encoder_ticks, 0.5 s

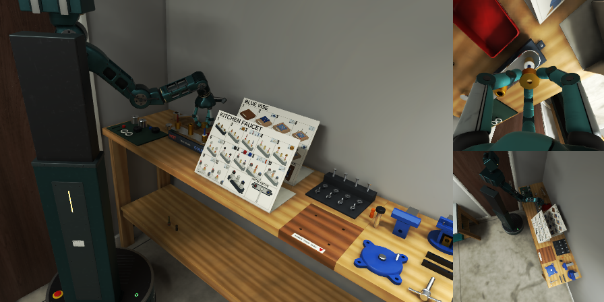R joints 77 38 73 30 -85 133, 259 -511 151, 0 0 -100, -91 42 0, 29, tips 0 -22 151, 21 12 152, -20 11 152. Torso joints 833. Base. Camera -1285 -526 791, 89 -6 -45, -4 -100 5
2920,2481,2882,2395,1085,3559,29,0,-22,151,21,12,152,-20,11,152,833,0,0,2048

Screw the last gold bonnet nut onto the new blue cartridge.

2919,2467,2836,2399,1137,3529,15,0,-3,142,-6,-3,135,7,-1,136,833,0,0,2048
